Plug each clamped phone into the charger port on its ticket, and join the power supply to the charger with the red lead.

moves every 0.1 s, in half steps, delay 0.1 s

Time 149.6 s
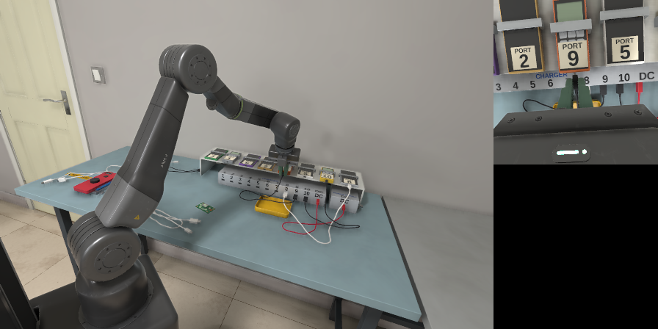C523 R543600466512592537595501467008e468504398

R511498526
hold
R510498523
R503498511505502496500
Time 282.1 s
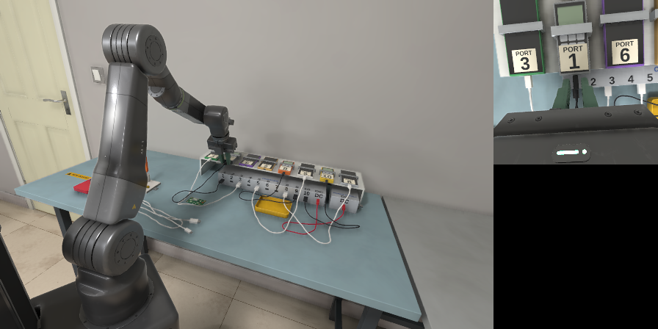C523 R484599488512592537595500467018e439496397

R490466472500508500500
R485472465500514500508
R479482455500526500500
R474492446497538501500
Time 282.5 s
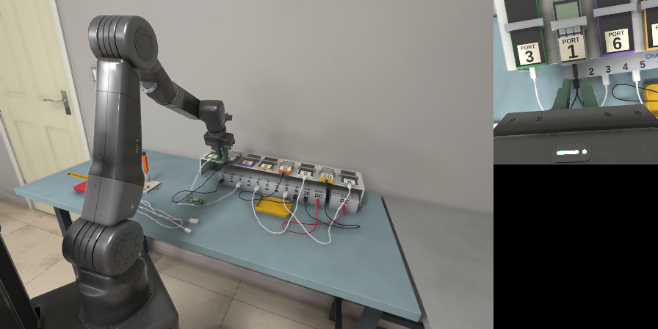C523 R481593482515592536592500460020e436493391

R468498433497548501500
R462500421497556501500
R458500412498562504500
R457500410498564504500
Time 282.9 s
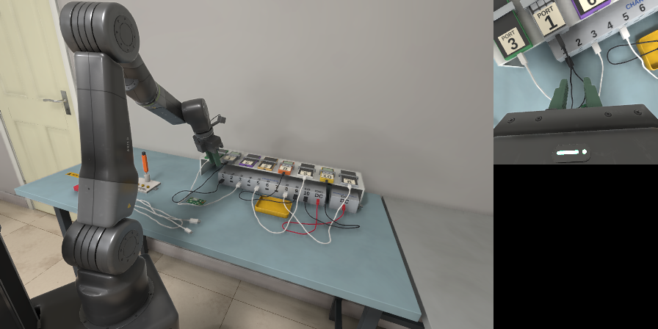C523 R474593467526593526571500429026e431490380

R457500410498566504500
R457500410498566504500
R457500410497566505500
R457500410497566505500
